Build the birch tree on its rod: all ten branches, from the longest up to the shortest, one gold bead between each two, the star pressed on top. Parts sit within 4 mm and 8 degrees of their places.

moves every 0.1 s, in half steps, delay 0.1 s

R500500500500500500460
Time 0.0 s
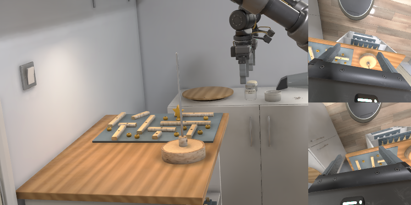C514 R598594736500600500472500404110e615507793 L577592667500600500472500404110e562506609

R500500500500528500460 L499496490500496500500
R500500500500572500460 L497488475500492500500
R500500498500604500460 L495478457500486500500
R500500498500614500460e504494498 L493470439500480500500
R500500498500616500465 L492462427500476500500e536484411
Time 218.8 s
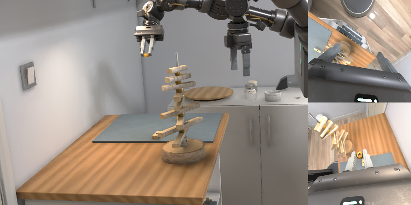C514 R489566706481570432404500526020e571528756 L567577629500600500515500401110e578499566

R517446405
R529456405498502500500
R543468404498502500500
R553478405
R562490408500502500500
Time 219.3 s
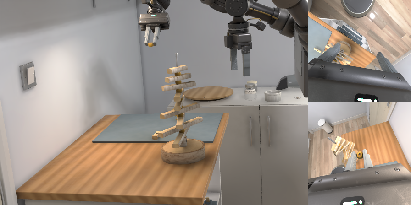C514 R498554679480570432404500529020e573520745 L567577629500600501515500401110e578499566

R566496415
R560500426
R549502443
R532504461
R521502476
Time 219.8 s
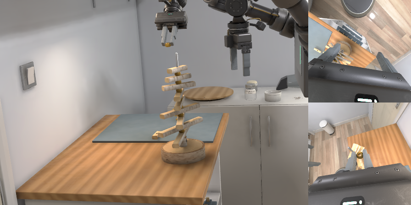C514 R511554663479570432404500529020e573522748 L567577629500600501515501401110e578499566

hold
R504500496
hold
R500500500500502500500
hold
hold
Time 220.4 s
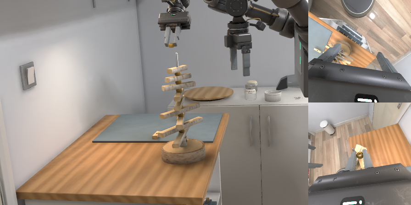C514 R513554660479570432405500530020e572522748 L567577629500600501515500401110e578499566

R506498487
R511500471
R515500457
R515502453
R512508465
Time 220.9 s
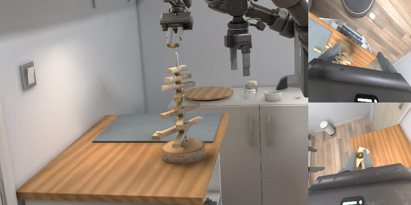C514 R515554653479571432405500530020e572522743 L567577629500600501515500401110e578499566

R508516479
R503522492
R500524498
R500534502
R500542500
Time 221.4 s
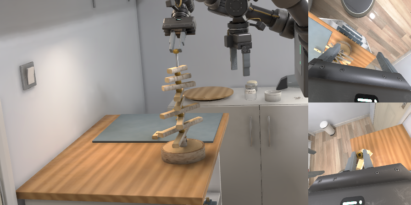C514 R516560650479570432405500530020e571526743 L567577629500600501515500401110e578499566

R500550500
R500548500
R500536502
R502520502
hold
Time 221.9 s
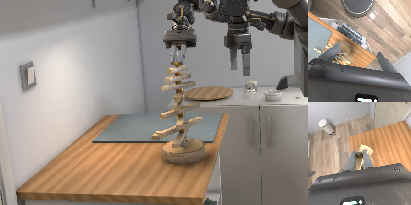C514 R516570650479570432405500530020e568533746 L566577629500600501515500401110e578499566

R500502500
hold
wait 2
R500500500500500500519
hold
hold
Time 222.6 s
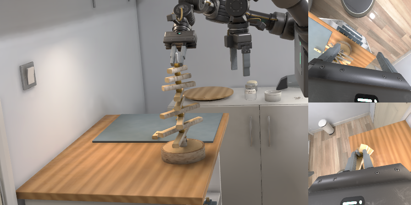C514 R516570650479570432405500530020e568533746 L567577629500600501515500401110e578499566

hold
hold
hold
R503492508
R508480521
R514470540
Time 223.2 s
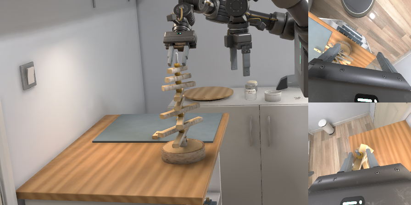C514 R516569651479570432405500530039e569532747 L566577629500600501515501401110e578499566

R520466557
R520474577
R518488593e513508582
R507518597
R490550589
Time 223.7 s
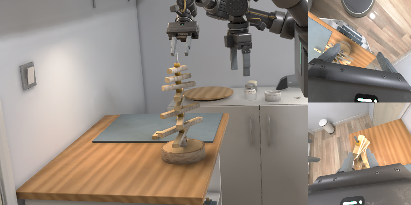C514 R520563666478570432405500530039e571531761 L567577629500600501515501401110e578499566

R474574576
R463586562
R460590552
R460594550
R460592548
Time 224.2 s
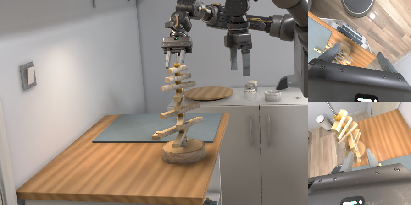C514 R512583686479570432405500530039e572546776 L566577629500600501515501401110e579499566

R463594546500502500500
R465596542
R465598540
R468598539
R470600537
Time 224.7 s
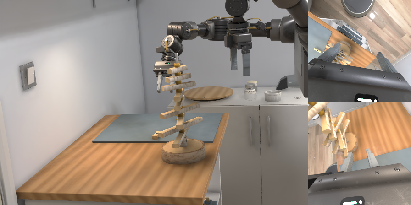C514 R503608697479570432405500531039e571560778 L567577629500600501515500401110e579499566

R470600535
R472604535
R477594530
R481580524
R486558517
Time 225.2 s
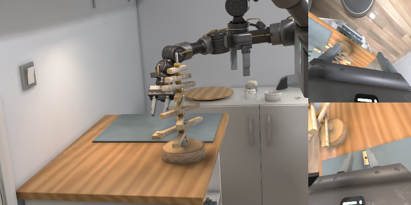C514 R496633706479570432405501530039e570572773 L566577629500600500515500401110e579499566

R491538511
R495520506
R498508502
R500502500502502500500
R500500500
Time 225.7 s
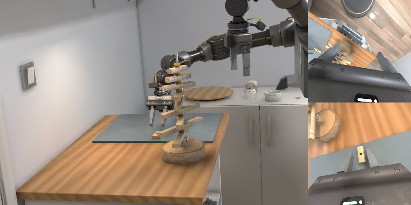C514 R494641708478570432405500531039e570575770 L567577629500600501515500401110e579499566

hold
hold
hold
R499514494
R495528487
R496540483
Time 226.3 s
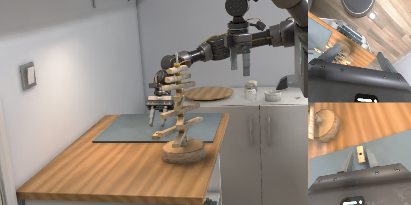C514 R494642707478571433405500531039e569576768 L567577629500600500515500401110e579499566

R495538487
R497530492
R500518498
R500506500
hold
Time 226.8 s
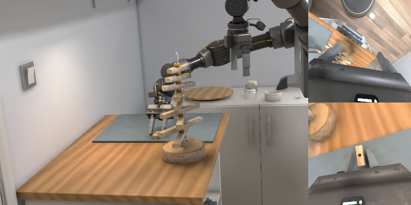C514 R493650705478571433405500531039e569580764 L566577629500600501515500401110e579499566

R500500500
R500500500500500500461
hold
hold
hold
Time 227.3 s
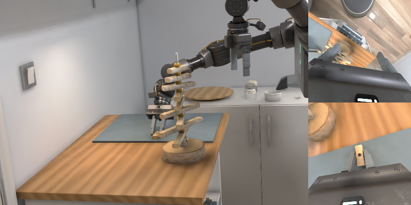C514 R493650705478571433405500531024e569580764 L566577629500600501515500401110e579499566

hold
hold
R500478498
R502454498
R505430492500502500500
R512420483498506500500
